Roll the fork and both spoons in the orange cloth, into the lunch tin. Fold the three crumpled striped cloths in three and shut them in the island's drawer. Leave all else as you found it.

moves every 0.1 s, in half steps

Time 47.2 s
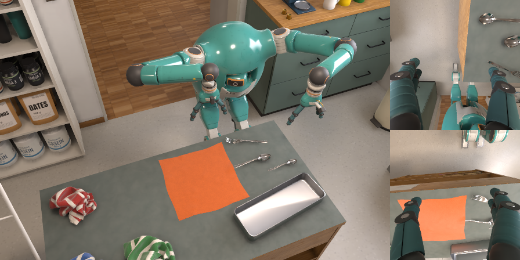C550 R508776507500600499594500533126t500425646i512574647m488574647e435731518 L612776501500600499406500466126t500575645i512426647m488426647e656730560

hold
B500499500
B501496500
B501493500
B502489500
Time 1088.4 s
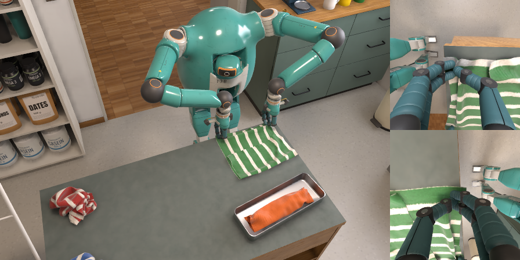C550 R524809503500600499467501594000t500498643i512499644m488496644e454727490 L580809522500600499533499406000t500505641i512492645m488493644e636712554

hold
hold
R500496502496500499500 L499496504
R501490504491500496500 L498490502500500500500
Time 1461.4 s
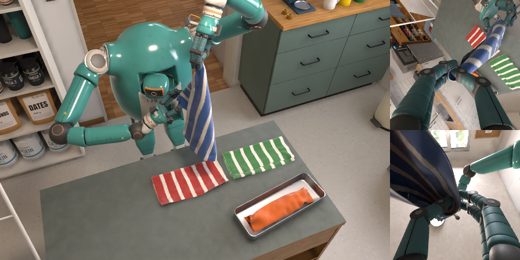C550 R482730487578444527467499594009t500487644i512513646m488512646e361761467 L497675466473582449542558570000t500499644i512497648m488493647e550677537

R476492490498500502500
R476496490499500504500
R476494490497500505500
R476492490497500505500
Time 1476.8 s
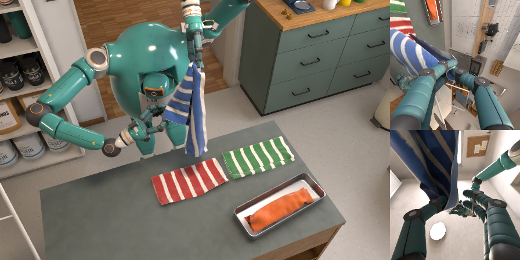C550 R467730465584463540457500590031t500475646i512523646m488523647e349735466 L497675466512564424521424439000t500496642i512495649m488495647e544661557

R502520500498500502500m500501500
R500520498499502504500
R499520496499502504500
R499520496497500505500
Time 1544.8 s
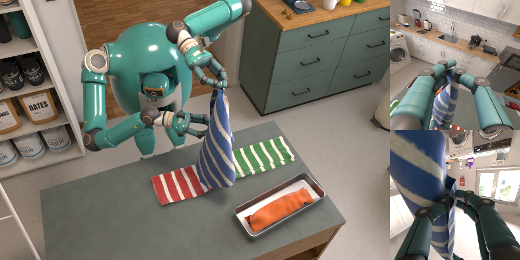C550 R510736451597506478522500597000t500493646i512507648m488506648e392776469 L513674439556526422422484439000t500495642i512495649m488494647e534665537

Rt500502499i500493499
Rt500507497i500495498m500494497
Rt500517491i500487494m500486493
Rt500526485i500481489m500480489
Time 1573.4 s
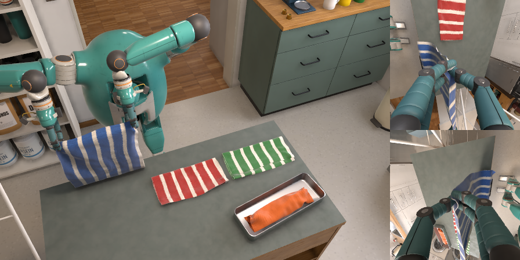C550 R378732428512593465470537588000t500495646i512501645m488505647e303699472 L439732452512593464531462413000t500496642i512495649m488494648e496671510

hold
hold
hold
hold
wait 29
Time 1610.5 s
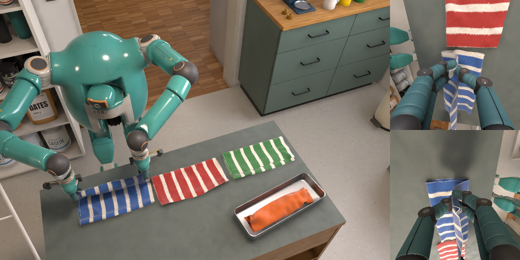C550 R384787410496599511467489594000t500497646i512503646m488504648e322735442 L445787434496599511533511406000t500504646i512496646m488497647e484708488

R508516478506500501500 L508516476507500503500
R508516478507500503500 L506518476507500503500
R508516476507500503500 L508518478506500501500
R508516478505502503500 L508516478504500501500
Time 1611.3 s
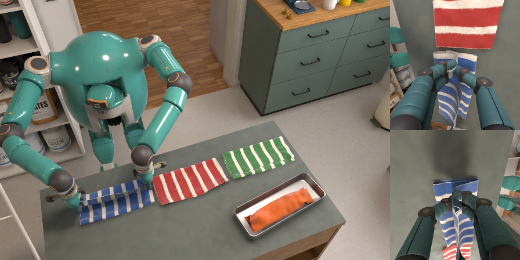C550 R386791404494598517468482593000t500497646i512503646m488504648e331736441 L447791428494598516533517407000t500504646i512496646m488497647e480714484

hold
hold
hold
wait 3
R501510494502500502500 L501510494502500502500
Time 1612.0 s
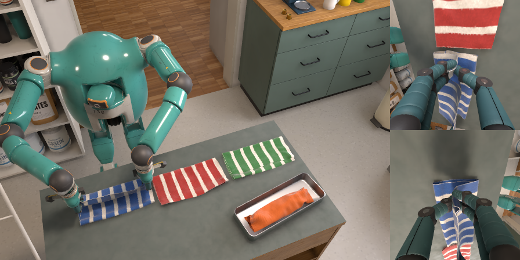C550 R386791404494598517468482593000t500497646i512503646m488504648e330737441 L447791428494598516533517407000t500504646i512496646m488497647e480714484

R502518489504498501500 L504520487504500501500
R506524487504498501500 L503524485504500501500
R504522487504500501500 L503522485504500501500
R504522489504500501500 L504522487504500501500
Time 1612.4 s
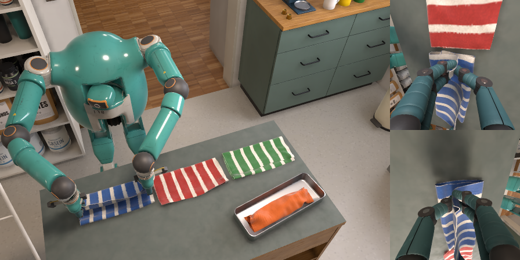C550 R387796402493598520467479592000t500497646i512503646m488504648e336738441 L447796425493598520533521408000t500504646i512496646m488497647e476720482

R504522489504500501500 L504522489504502501500
R504522489502500502500 L504522489504502501500
R504524489502500502500 L504524489504500501500
R502524489502500502500 L504524489
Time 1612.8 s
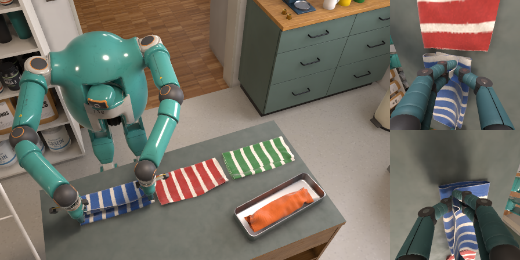C550 R388801400492597523468476591000t500497646i512503646m488504648e342741442 L448801423492597523532525409000t500504646i512496646m488497647e471726480

R502522491502500502500 L502522491502500500500
R501514494 L501512494
L500506498
R500500500
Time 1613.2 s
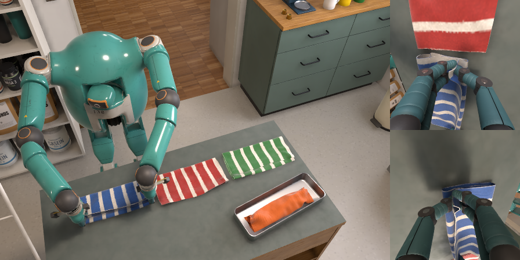C550 R388804398492597524468475591000t500497646i512503646m488504648e346742443 L448804422492597524532526409000t500504646i512496646m488497647e468729479

hold
hold
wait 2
R501500496t500523485i500484491m500480489 L501498496t500477485i500517491m500519489
R503500493t500509493i500496496m500493494 L503498493498500500500t500490493i500506496m500507495
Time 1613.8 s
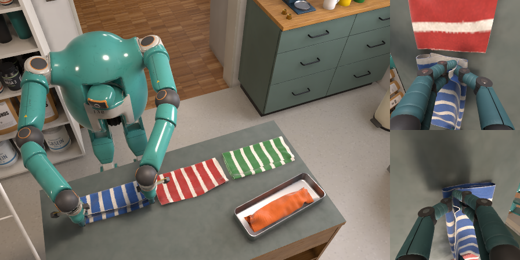C550 R388804398492597524468475591000t500497646i512503646m488504648e346742443 L449804422492597524532525409000t500504646i512496646m488497647e468729479

R505500493498500500500t500492498i500509500m500507498 L502500491t500507498i500493499m500492498
R502500491t500487500i500513501m500512499 L504500491498500500500t500512500i500489501m500487500
R502500491498500498500t500485501i500514502m500513500 L502500491496500501500t500514501i500488501m500486501
R502500491496500499500t500490501i500509501 L502500491496500499500i500492501m500490501
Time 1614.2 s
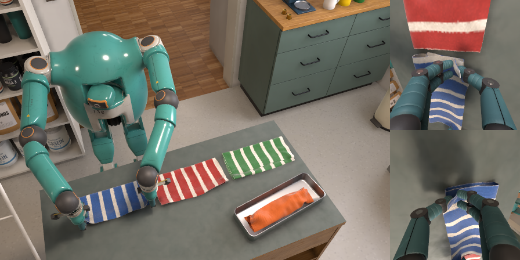C550 R389804396492597523468476592010t500486645i512513646m488513646e349741443 L449804420491597522532524408010t500514645i512487647m488487646e467730479

R502498491496500499500t500497500i500503500m500504500 L502500491496500499500t500503500i500497500m500496500
R504498491496500499500m500500501 L502500491496500499500m500500499
R504500491495500497500i500499500 L502498491495500497500m500501500
R502500491493500497500 L502498491495500497500
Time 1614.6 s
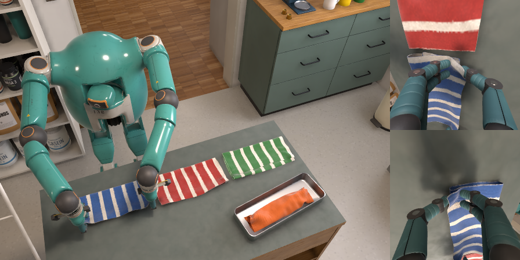C550 R389804394493598519467480592017t500482645i512517646m488517647e349741443 L450804418493598519533520408017t500518645i512484647m488484646e467730478

R500500492494500499500 L502500491494500499500
R502500491496500499500 L502500491494500499500
R504500491495500497500 L505500493496500499500
R505498493493500497500 L505500493495500497500
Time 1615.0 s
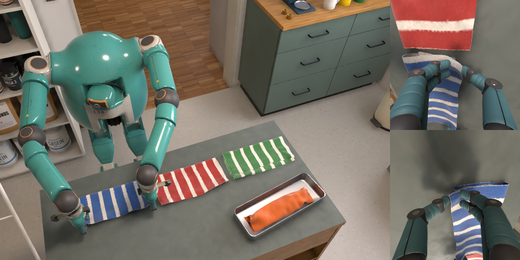C550 R390804392495599515467484593017t500482645i512516646m488516647e348741443 L451804416494599515533516407017t500518645i512484647m488484647e468729479

R503498493494500499500 L502498491493500497500
R502498491496500499500 L502496491494500499500
R502498491496500499500 L504498491496500499500
R502498491495500497500 L502500491496500499500
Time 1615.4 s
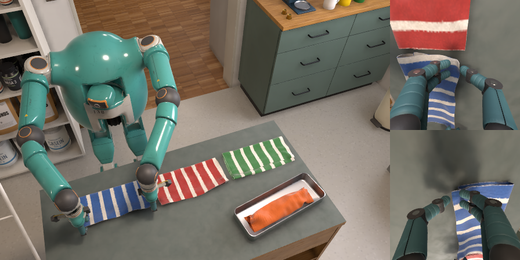C550 R391803390496599511467488594016t500482645i512516646m488516647e347741443 L452803414496599511533512406017t500518645i512484647m488484647e468728479

R502498491493500497500 L500498492493500497500
R502498491494500499500 L503498493
R502498491496500499500 L503498493496500499500
R504500491495500497500 L504500491494500499500
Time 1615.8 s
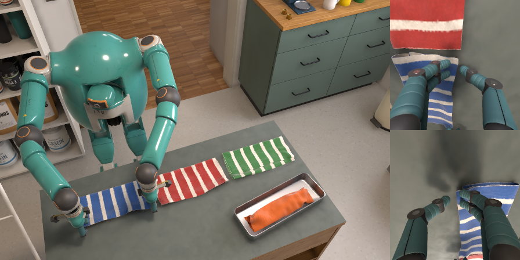C550 R391803388497600507467492594016t500482645i512516646m488516647e346740442 L452803412497600507533508406017t500518645i512484647m488484647e469727479

R504498491493500497500 L504498491493500497500
R503498493e494492499 L502498491495500497500
Re498492498
R500500498498500500500
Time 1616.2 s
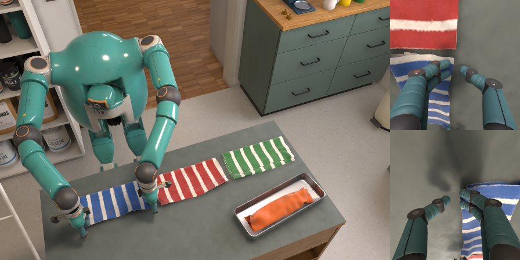C550 R392803387499600504467495594016t500482645i512516646m488516647e345739442 L453803410499600504533504406017t500518645i512484647m488484647e470726479

hold
hold
R502480508491500496500t500496500i500505500m500505499 L499478504491498498500
R501458514480500494500 L498458509485498495500e538438519
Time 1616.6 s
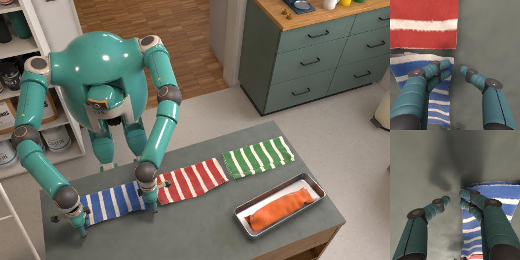C550 R392801387500600501466499594018t500482645i512517646m488517647e341739441 L453801411499600502534502406017t500518645i512484647m488484647e472724480

R499446518476502492500t500496500m500504500 L498444511483500495500e537428523
R502450520478500490500 L496450513483500495500e531438523
R502454520478500492500 L498454511483500495500
R503452516478500492500 L498452509485500495500
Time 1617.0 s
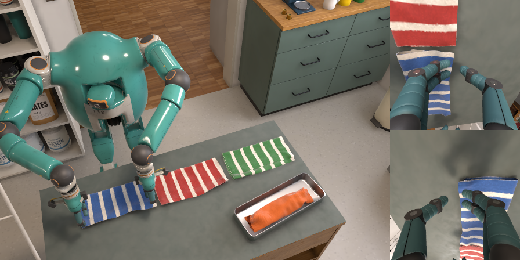C550 R392790391506598483467518593026t500478645i512521646m488521647e326734441 L452790412504599487533487407017t500518645i512484647m488484647e479709485

R502470510 L497472507491500496500
R501490504498500498500
hold
hold
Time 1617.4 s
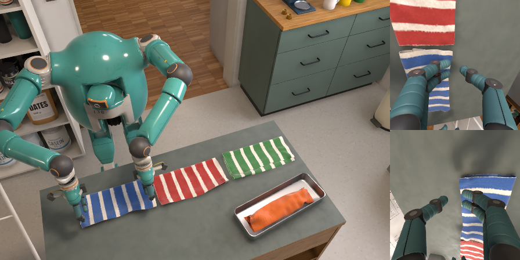C550 R393786392508597477468524592026t500478645i512521646m488521647e322732442 L452786413506598483533482407017t500518645i512484647m488484647e480706487

L500498500 B499500500
B493504502
B480510504
B467516507
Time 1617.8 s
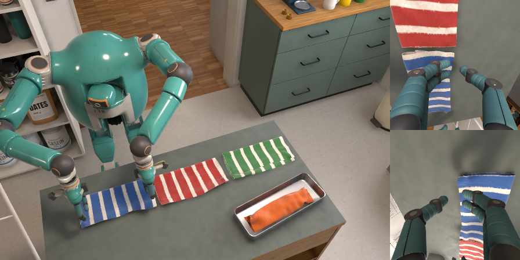C550 R394787395508597478467523592026t500478645i512521646m488521647e324732445 L453787416506599484534483407017t500518645i512484647m488484647e481706491

B456521510
L502494508 B450523511
B449524511
B452522510
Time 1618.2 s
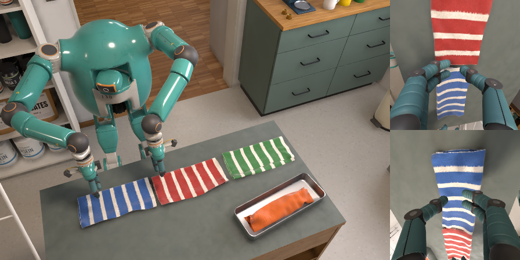C550 R402786419509597478464524590026t500478645i512521646m488521647e330732466 L460786442506598484537482409017t500518645i512484647m488484647e486706517

B461519509
B472513506
B486507503
hold
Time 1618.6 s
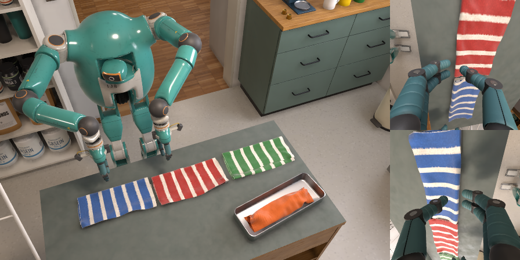C550 R407785435509597478463524590026t500478645i512521646m488521647e333732479 L464785459507598483538482409017t500518645i512484647m488484647e489706533

hold
hold
hold
hold
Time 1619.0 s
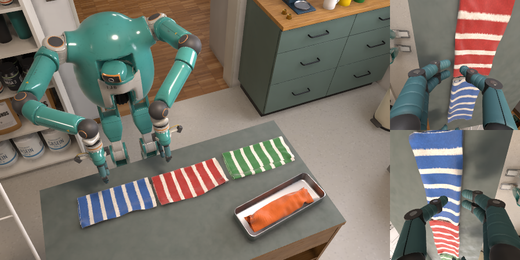C550 R406786433509597478463524590026t500478645i512521646m488521647e333732478 L464786457507598484538483409017t500518645i512484647m488484647e489706532

hold
hold
hold
hold
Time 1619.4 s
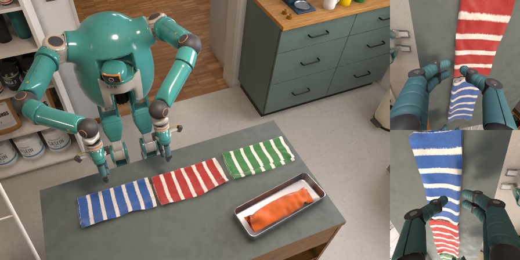C550 R406786433509597478463524590026t500478645i512521646m488521647e333732479 L464786457507598484538483409017t500518645i512484647m488484647e489706533

R499500504
R491502526491502498500
R482506552482504493500
R476508564480504492500
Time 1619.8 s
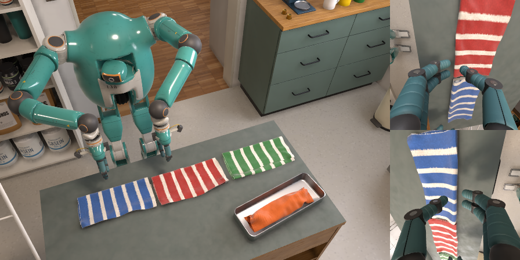C550 R405787439511595472464531588026t500478645i512521646m488521647e327733480 L464786458507598484538483409017t500518645i512484647m488484647e489706533

R476510564480504494500
R479514559480506494500
R480518557480506494500
R480522555480502494500
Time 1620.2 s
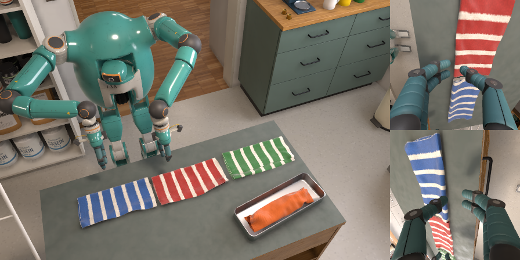C550 R400790452515589456470546584026t500478645i512521646m488521647e316735482 L464786458507598484538483409017t500518645i512484647m488484647e489706533

R480524553480500494500
R481530550480500492500
R481538550478500492500
R483544548478500494500
